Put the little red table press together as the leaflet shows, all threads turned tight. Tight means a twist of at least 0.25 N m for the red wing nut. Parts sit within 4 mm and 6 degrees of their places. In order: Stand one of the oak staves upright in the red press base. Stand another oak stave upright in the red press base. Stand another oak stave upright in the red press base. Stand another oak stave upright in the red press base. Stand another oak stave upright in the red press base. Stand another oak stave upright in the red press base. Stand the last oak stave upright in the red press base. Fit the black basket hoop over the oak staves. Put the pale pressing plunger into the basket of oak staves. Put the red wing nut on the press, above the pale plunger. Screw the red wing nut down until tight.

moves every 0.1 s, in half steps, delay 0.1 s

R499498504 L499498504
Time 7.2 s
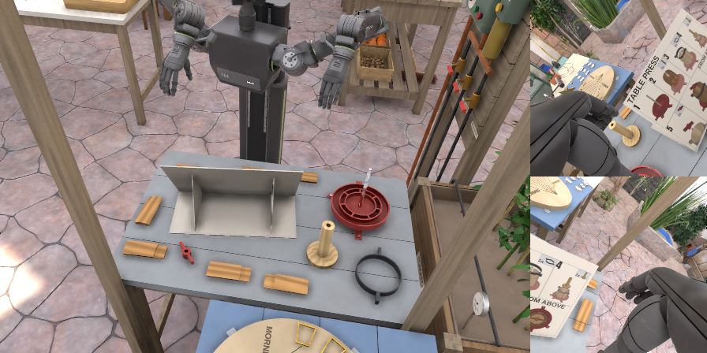C544 R441671518500600500458500409081t513490603i518589604m503590605r489590602l476588586e415631607 L551672512500600500542500591081t513510603i518411604m503410605r489410602l476412586e595651596

hold
Li501500500r500509501l500502501
Lm501500500r500536496l502520506
Li502500500m502500500r502554473l505545497
L499498502r502544457l506551473
Lr502520462l504533460
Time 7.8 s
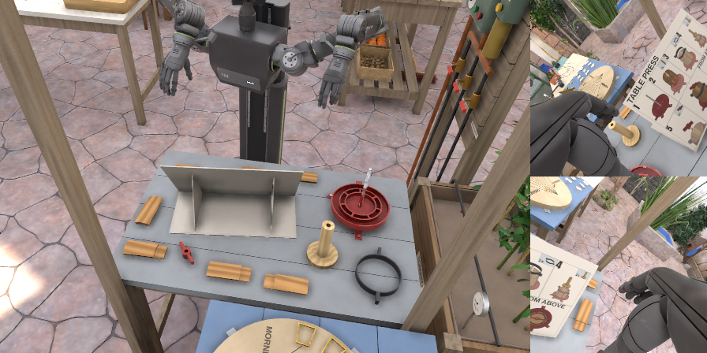C544 R441670518500600500458500409081t513490603i518589604m503590605r489590602l476588586e415631608 L551672512500600500542500591081t513510603i519411604m504410605r489447597l478435591e595651596

hold
Ll500500488
Lr500500498l500499497
Lr500500498l500500498
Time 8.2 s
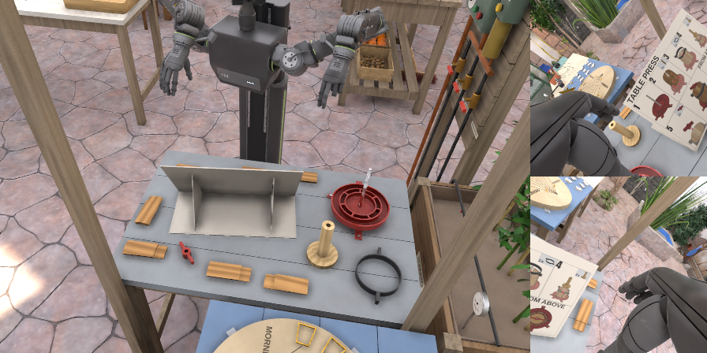C544 R441670518500600500458500409081t513490603i518589604m503590605r489590602l476588586e415631608 L551672512500600500542500591081t513511603i520411604m505410605r491467558l482467552e595651596

Ri501500500r500491501l500498501
Rm501500500r500464495l502480506 Lr500500498
Ri502500500m502500500r502446473l505455497
Rr502457456l506449473
Rl503468461 Lr500499499
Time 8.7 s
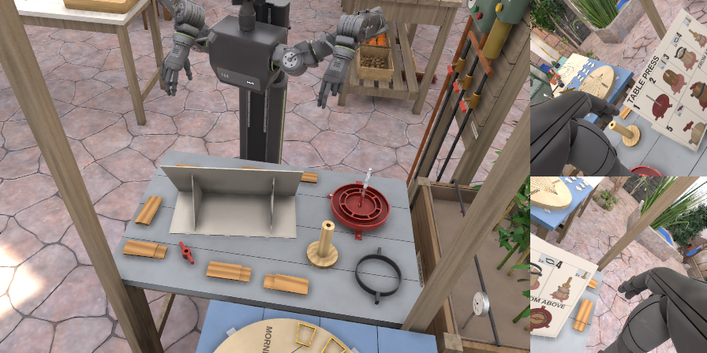C544 R441670518500600500458500409081t513490603i519589604m505590605r490542587l479554589e415631608 L551672512500600500542500591081t513511603i520411604m505410605r492467556l482468550e595651596

Rl502490471
Rl501499488
R499500502i500499500r500500496l501500495
R512520510497496500500t500506501i500492501m500494500
